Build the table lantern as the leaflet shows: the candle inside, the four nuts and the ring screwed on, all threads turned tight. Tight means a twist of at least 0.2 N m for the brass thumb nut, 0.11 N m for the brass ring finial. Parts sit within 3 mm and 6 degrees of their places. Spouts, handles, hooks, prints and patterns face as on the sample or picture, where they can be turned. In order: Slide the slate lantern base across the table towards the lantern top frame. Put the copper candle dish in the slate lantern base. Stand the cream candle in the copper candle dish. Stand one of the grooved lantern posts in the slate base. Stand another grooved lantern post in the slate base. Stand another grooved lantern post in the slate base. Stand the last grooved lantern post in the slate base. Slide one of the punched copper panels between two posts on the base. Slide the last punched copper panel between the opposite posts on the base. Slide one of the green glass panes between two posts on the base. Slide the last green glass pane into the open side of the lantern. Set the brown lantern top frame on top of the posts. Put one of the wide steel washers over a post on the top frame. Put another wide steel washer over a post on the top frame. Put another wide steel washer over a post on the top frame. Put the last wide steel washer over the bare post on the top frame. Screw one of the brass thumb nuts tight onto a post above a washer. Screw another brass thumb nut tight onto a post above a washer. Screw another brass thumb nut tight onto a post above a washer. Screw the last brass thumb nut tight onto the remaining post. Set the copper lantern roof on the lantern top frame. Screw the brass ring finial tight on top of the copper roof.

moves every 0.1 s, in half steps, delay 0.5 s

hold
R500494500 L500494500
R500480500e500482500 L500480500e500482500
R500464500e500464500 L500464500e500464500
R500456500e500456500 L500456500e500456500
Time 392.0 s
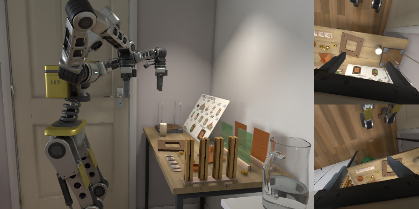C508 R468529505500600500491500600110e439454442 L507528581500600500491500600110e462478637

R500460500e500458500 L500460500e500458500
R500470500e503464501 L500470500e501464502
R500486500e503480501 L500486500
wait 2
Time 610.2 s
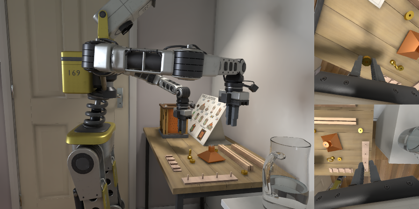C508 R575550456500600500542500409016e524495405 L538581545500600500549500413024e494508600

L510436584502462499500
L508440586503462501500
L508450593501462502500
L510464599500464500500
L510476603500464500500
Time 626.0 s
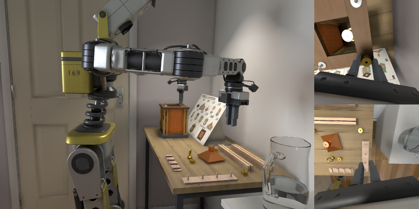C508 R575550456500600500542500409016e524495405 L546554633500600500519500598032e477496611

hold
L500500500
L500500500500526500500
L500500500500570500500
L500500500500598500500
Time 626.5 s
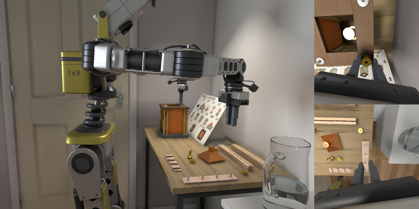C508 R575550456500600500542500409016e524495405 L546554632500600500514500599024e477496611

L500500500500608500500
L500500500500610500500e500492500
L500500500500610500500
L500500500500608500500
L500500500500608500500
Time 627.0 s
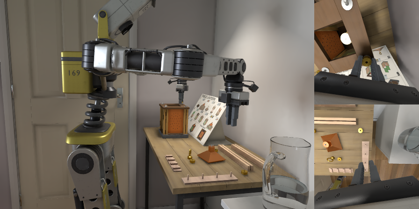C508 R575550456500600500542500409016e524495405 L546554632500600500547500588024e477496611

L500500500500610500500
L500500500500610500500
L500500500500610500500
L500500500500610500500
L500500500500608500500
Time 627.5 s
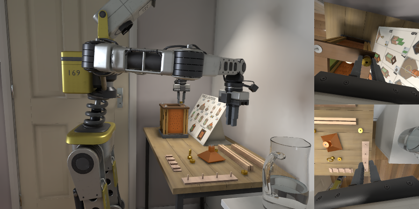C508 R575550456500600500542500409016e524495405 L546554632500600500600500493024e477495611

L500500500500608500500
L500500500500610500500
L500500500500610500500
L500500500500608500500
L500500500500608500500
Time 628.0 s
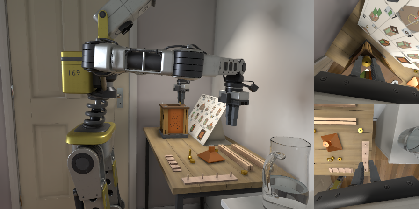C508 R575550456500600500542500409016e524495405 L546554632500600500544500410024e477495611

L500500500500610500500e502492499
L500500500500610500500
L500500500500610500500
L500500500500610500500
L500500500500608500500
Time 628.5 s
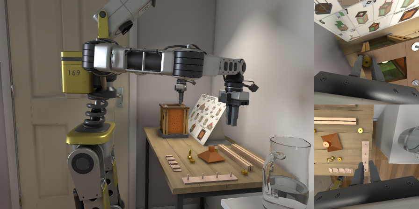C508 R575550456500600500542500409016e524495405 L546554632500600500454500411024e477495611

L500500500500608500500
L500500500500610500500
L500500500500610500500
L500500500500584500500
L500500500500540500500
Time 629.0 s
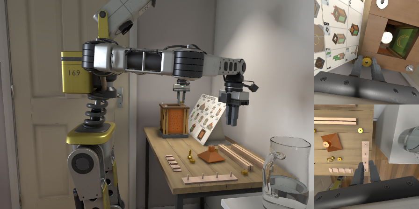C508 R575550456500600500542500409016e524495405 L546554632500600500400500506024e477495611

hold
hold
L500500500500500500510
L500500500500500500508
hold
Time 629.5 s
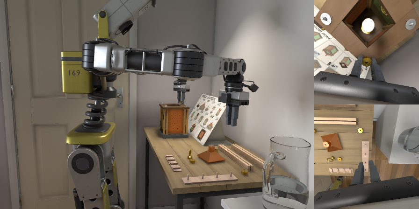C508 R575550456500600500542500409016e524495405 L546554632500600500435500576024e477495611

hold
L500500500500492500500
L500500500500454500500
L500500500500412500500
L500500500500394500500
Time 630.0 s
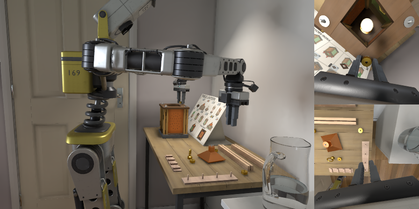C508 R575550456500600500542500409016e524495405 L546554632500600500436500576032e477495611

L500500500500392500500
L500500500500392500500e500494500
L500500500500390500500
L500500500500390500500
L500500500500390500500
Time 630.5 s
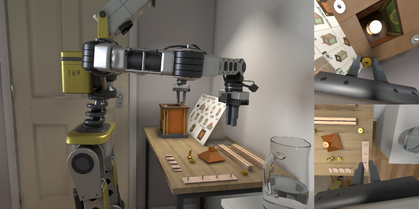C508 R575550456500600500542500409016e524495405 L546554633500600500405500531032e477495611

L500500500500390500500
L500500500500392500500
L500500500500392500500
L500500500500390500500
L500500500500390500500
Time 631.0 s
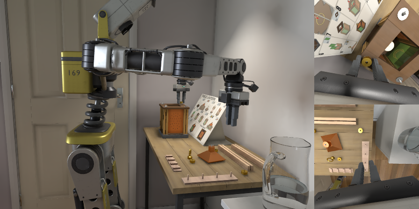C508 R575550456500600500542500409016e524495405 L546554633500600500426500433032e477495611

L500500500500392500500
L500500500500392500500
L500500500500390500500e500494500
L500500500500390500500
L500500500500392500500
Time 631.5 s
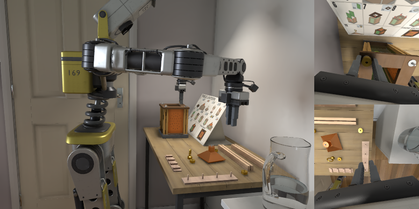C508 R575550456500600500542500409016e524495405 L546554633500600500521500402032e477495611

L500500500500392500500
L500500500500390500500
L500500500500390500500
L500500500500392500500
L500500500498392501500
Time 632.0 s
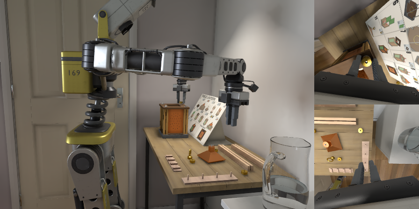C508 R575550456500600500542500409016e524495405 L546554632500600500591500459032e477495611

L500500500498390501500
L500500500500390500500
L500500500500400500500
L500500500500438500500
L500500500500478500500
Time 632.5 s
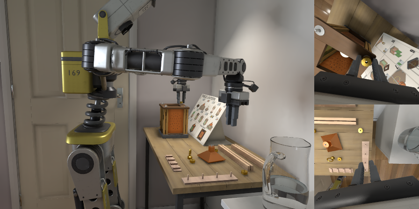C508 R575550456500600500542500409016e524495405 L546554632500600500581499558032e476495611

hold
hold
L500500500500500500481
hold
hold
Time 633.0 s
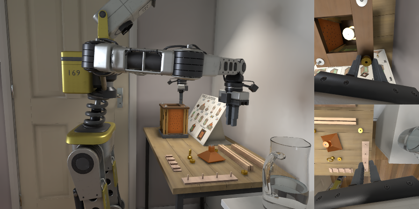C508 R575550456500600500542500409016e524495405 L546554633500600500514500599032e477496611

hold
L500500500500508500500
L500500500500548500500e500492500
L500500500500588500500
L500500500500604500500
L500500500500608500500
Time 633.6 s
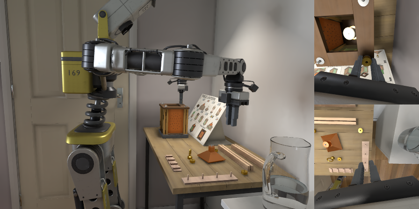C508 R575550456500600500542500409016e524495405 L546554632500600500514500599024e477496611

L500500500500610500500
L500500500500610500500
L500500500500610500500
L500500500500610500500
L500500500500608500500
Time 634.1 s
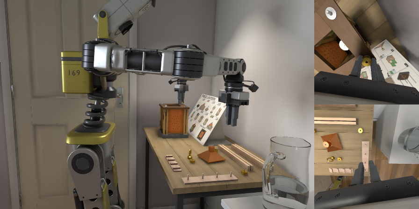C508 R575550456500600500542500409016e524495405 L546554632500600500579500562024e477495611

L501500502500608500500
L501500502500610500500
L501500502500610500500
L501500502500610500500
L500500500500610500500e498492501
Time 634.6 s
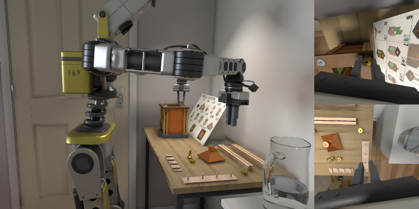C508 R575550456500600500542500409016e524495405 L546554632500600500593500463024e477495611

L500500500500608500500
L500500500500608500500
L500500500500610500500
L500500500500610500500
L500500500500608500500
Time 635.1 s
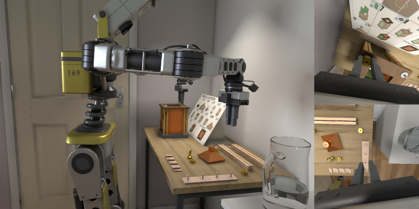C508 R575550456500600500542500409016e524495405 L546554632500600500524500403024e477496611

L500500500498608501500
L500500500498610501500
L500500500500610500500
L500500500500610500500
L500500500500610500500
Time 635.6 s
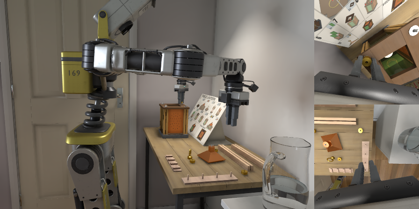C508 R575550456500600500542500409016e524495405 L546554633500600501428500430024e477495611

L500500500500608500500
L500500500500600500500
L500500500500564500500
hold
hold
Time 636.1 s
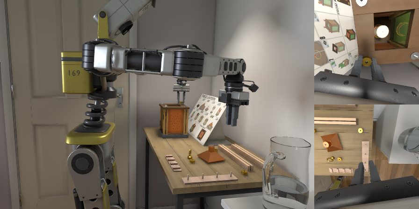C508 R575550456500600500542500409016e524495405 L546554633500600500407500537024e477495611

hold
L500500500500500500510
L500500500500500500508
hold
hold
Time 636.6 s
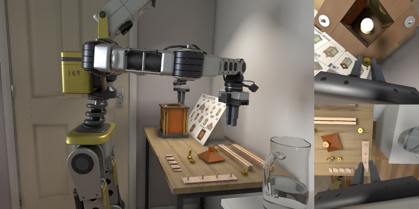C508 R575550456500600500542500409016e524495405 L546554633500600500435500576024e477496611

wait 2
L500500500500474500500e500492500
L500500500500430500500
L500500500500402500500
L499502498500392500500
L500500500500390500500
L498498501500392500500
L500500500500392500500
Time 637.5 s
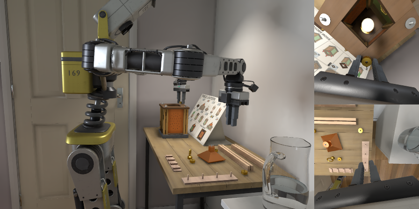C508 R575550456500600500542500409016e524495405 L546554632500600500430500571032e477495611

L500500500500390500500
L500500500500390500500
L500500500500392500500
L500500500500392500500
L500500500500390500500
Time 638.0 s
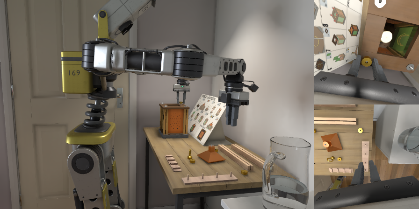C508 R575550456500600500542500409016e524495405 L546554632500600500402500479032e477495611

L502500499500390500500e497494499
L502500499500392500500
L500500500500392500500
L500500500500390500500
L498500501500390500500
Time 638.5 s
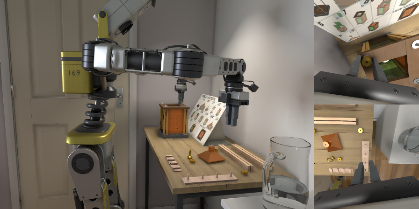C508 R575550456500600500542500409016e524495405 L546554633500600500479500402032e477496611

L500500500500392500500
L500500500500392500500
L500500500500390500500
L500500500501390502500
L500500500501392502500
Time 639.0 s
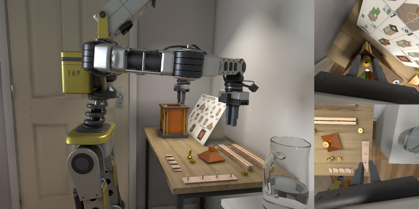C508 R575550456500600500542500409016e524495405 L546554632500600500574500433032e477495611

L500500500500392500500
L500500500500390500500e500494500
L500500500500390500500
L500500500500392500500
L500500500500416500500
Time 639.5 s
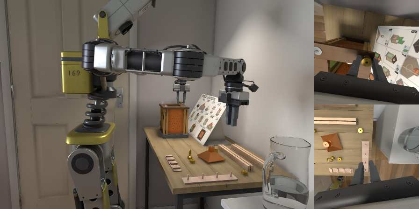C508 R575550456500600500542500409016e524495405 L546554632500600500595500531032e477496611

L500500500500460500500
hold
hold
L500500500500500500481
hold
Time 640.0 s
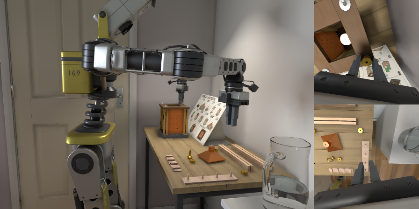C508 R575550456500600500542500409016e524495405 L546554632500600500532500595032e477495611

hold
hold
L500500500500508500500
L500500500500544500500
L500500500500582500500
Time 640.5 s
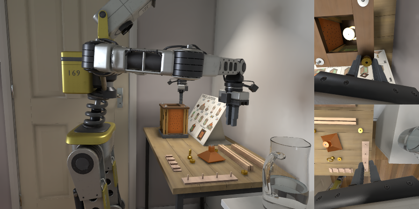C508 R575550456500600500542500409016e524495405 L546554632500600500514500599028e477495611

L500500500500598500500
L500500500500600500500
L500500500500600500500
L500500500500602500500
L500500500500602500500
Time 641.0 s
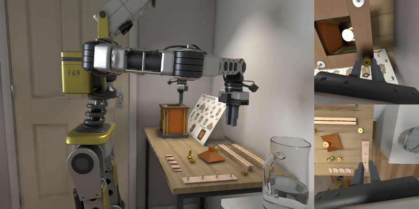C508 R575550456500600500542500409016e524495405 L546554632500600500528500596024e477495611

L500500500500602500500
L500500500500602500500
L500500500500600500500e502492499
L500500500500600500500
L500500500500602500500
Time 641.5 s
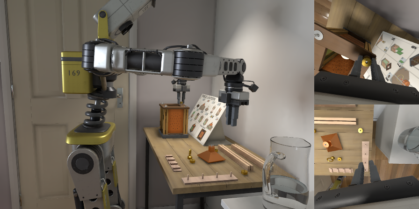C508 R575550456500600500542500409016e524495405 L546554632500600501597500523024e477496611

L500500500500602500500
L500500500500602500500
L500500500500602500500
L500500500500600500500
L500500500500600500500
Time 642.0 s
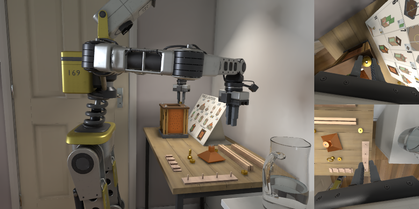C508 R575550456500600500542500409016e524495405 L546554632500600500574500433024e477495611

L500500500500602500500
L500500500500602500500
L500500500500602500500
L500500500500602500500
L500500500500600500500
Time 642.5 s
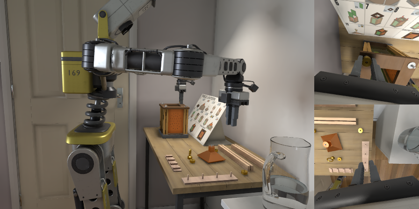C508 R575550456500600500542500409016e524495405 L546554632500600500496500400024e477495611

L500500500500600500500
L500500500500596500500
L500500500500560500500
hold
L500500500500506500500
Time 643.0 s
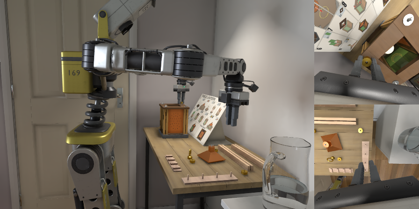C508 R575550456500600500542500409016e524495405 L546554632500600500415500447024e477495611

hold
hold
L500500500500502500510
hold
hold
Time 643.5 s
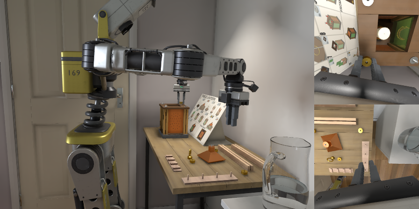C508 R575550456500600500542500409016e524495405 L546554632500600500400500508024e477496611

hold
hold
hold
L500488500e498488501
L500476500
L500466493500498500500
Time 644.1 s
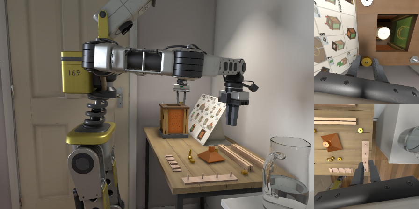C508 R575550456500600500542500409016e524495405 L546554632500600500400500509034e477496611

L500462481500496500500
L499474458500488500500
L500492433501482502500
L501500413501478502500
L499502400500474500500
L499504396500472500500
